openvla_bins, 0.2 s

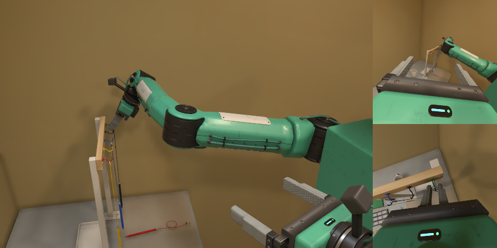R -274 6 1283, -58 73 36, -2 -45 89, 16. L 125 119 539, -60 -30 74, 80 -27 53, 110. Camera 1895, 0 -89 -46

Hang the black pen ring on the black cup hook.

129 125 127 129 138 101 22 128 128 128 128 128 128 255
